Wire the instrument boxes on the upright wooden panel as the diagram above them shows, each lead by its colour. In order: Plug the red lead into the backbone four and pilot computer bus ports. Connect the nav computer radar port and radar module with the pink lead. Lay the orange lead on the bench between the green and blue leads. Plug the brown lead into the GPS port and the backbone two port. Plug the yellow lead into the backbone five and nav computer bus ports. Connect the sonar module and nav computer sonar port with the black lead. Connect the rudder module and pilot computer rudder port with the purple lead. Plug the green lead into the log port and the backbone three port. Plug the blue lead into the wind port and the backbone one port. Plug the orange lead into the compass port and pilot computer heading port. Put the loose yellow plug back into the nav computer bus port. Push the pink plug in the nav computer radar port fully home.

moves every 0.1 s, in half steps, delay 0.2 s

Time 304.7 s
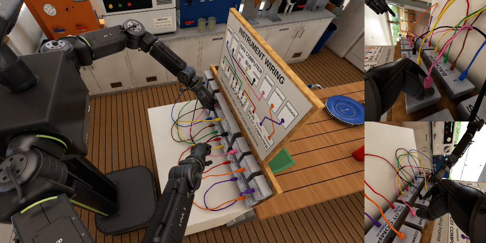C555 R523651313568572516477501597016t513519605i513560606m505536562r491534555l482533550e473590221 L537669390565574516477499597017t513481604i513440605m506463560r491466553l481466548e445602437

L429466485r500500502l501500501
L418458491m500500501
L408458497t499500500
L403464504l500501501
L399472509499500498500
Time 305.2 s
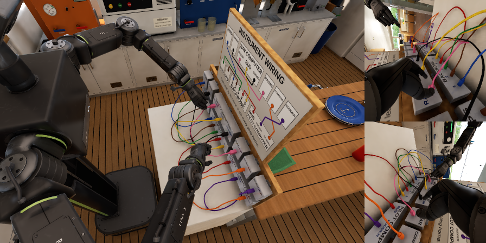C555 R523651313568572516477501597016t513519605i513560606m505536562r491534555l482533550e473590221 L523663388565574516477499597016t513481604i513440605m505464562r491466555l482466549e434602445

L408480513499500496500
L426486515499502494500
L452492513
L473496508
hold
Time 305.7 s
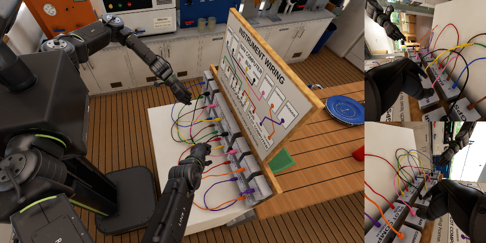C555 R523651313568572516477501597016t513519605i513560606m505536562r491534555l482533550e473590221 L506658391568572516477500597017t513481604i513440605m505464562r491466555l482467550e418602452

hold
hold
hold
hold
hold
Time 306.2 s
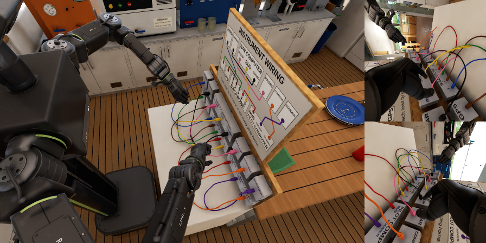C555 R523651313568572516477501597016t513519605i513560606m505536562r491534555l482533550e473590221 L505658391568572515478500597017t512481604i513440605m505464562r491466555l482467550e417602452

hold
hold
hold
hold
hold
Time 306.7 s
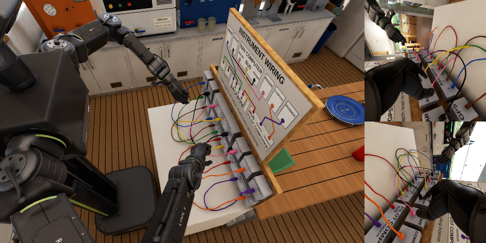C555 R523651313568572516477501597016t513519605i513560606m505536562r491534555l482533550e473590221 L505658391568572515478500597017t512481604i513440605m505464562r491466555l482467550e417602452

done
